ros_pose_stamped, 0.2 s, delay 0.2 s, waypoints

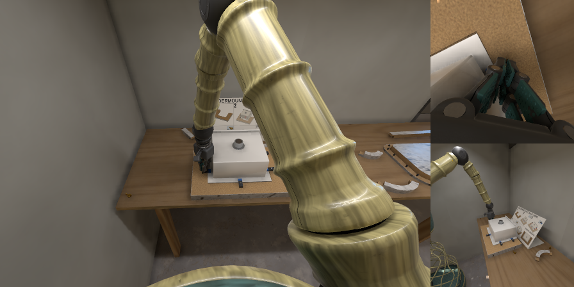R 724 -176 921, 1 0 -100, 84 54 1, 3. Base. Head -19 41. Camera 129 -28 1608, 71 -24 -66, -32 -95 0
pose: {position: {x: 0.7240, y: -0.1764, z: 0.9209}, orientation: {x: 0.481, y: 0.877, z: 0.001, w: 0.006}}
gripper: {position: 0.0030}
base: {forward: 0.0000, left: 0.0000, turn_left: 0.000}
head: {pan: -0.329, tilt: 0.720}

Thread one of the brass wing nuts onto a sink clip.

pose: {position: {x: 0.7250, y: -0.1742, z: 0.9169}, orientation: {x: 0.669, y: 0.743, z: 0.000, w: 0.005}}
gripper: {position: 0.0000}
base: {forward: -0.0003, left: 0.0000, turn_left: 0.000}
head: {pan: -0.321, tilt: 0.729}
